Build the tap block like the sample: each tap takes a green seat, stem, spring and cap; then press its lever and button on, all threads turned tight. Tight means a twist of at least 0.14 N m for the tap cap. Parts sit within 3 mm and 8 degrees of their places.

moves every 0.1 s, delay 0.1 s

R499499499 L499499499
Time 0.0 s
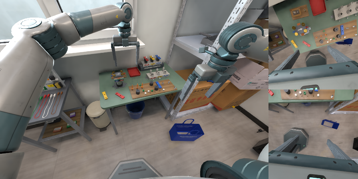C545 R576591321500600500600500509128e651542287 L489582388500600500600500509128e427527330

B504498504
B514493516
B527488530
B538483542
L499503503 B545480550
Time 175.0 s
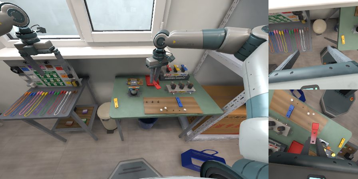C545 R541606371499600500406499467023e614532327 L386582363500600500600500509128e351534287

R571513521500514499500
R571514521500514499500
R571514521500513499500
R571514522501513500500e527513481
R569513524501513500500e521512485
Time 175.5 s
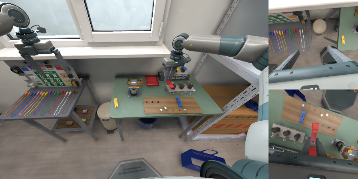C545 R567611378500600499401500484023e626537319 L386582363500600500600500509128e351534287

R561514531501512500500e510511494
R550515540500510499500e496510505
R532520546
R515524547501503499500
R504528534
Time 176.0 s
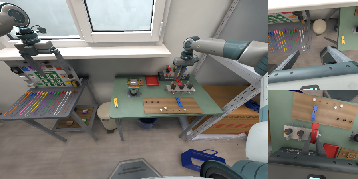C545 R588619394499600499400499498023e627543319 L386582363500600500600500509128e351534287

R499529520
R499521507
R499511502
hold
hold
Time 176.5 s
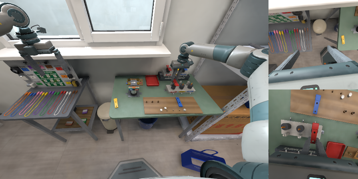C545 R589627400500600500400500499023e624547322 L386582362500600500600500509128e351534287

hold
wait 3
R499498498
hold
hold
hold
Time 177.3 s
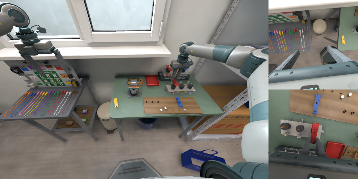C545 R588627400500600500400500498023e624547322 L386582363500600500600500509128e351534287

R500503499
R500506499
R500509499
R500509499
R500508499
R500507499
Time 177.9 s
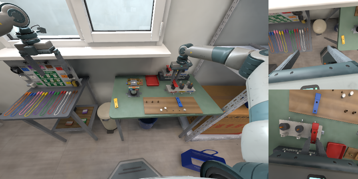C545 R588630400500600500400500498023e624548323 L386582363500600500600500509128e351534287

R500505499
hold
hold
hold
hold
R500504499
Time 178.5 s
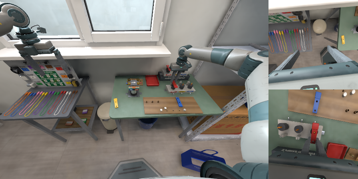C545 R588632400500600500400500498023e623549323 L386582362500600500600500509128e351534287

R500510499
R500516499
R500518499
R500518498
hold
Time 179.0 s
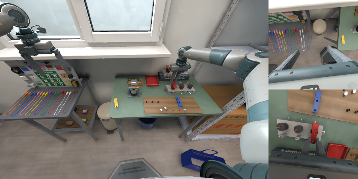C545 R589634401500600500400500499023e623551325 L386582363500600500600500509128e352534288

hold
hold
hold
R500509498
R500502498
R500498498
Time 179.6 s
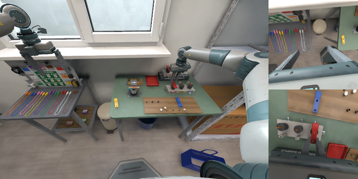C544 R589634401500600500400500499023e623551325 L386582363500600500600500509128e352534289

R500497498
R500496498
hold
hold
hold
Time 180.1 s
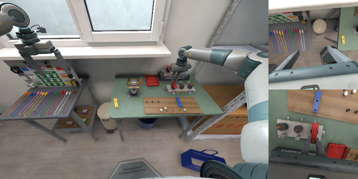C545 R588633399500600500400500499023e623550323 L386582362500600500600500509128e351534287

R499497499
R499499499500500500510
hold
hold
hold
R501499499
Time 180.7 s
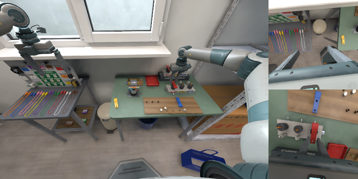C545 R588633400500600500400500499033e623550323 L386582362500600500600500509128e351534287

R501489498
R501478495
R501475486500501500500
R503479475500502500503e515488487
R504489460500502500500e525491478
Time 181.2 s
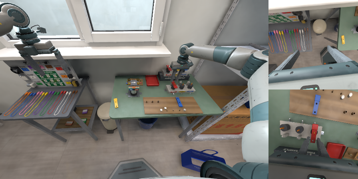C545 R588628398500600500400500499034e625548322 L386582362500600500600500509128e351534287

R506498448500502500500e531495472
R507506441500502500500
R507512440499503500500
R506522445
R505531451499502501500
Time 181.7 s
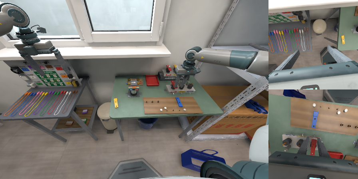C545 R590629375501600501400501503036e640547307 L386582363500600500600500509128e351534287

R503532462
R502526473500502501500
R501516484
hold
hold
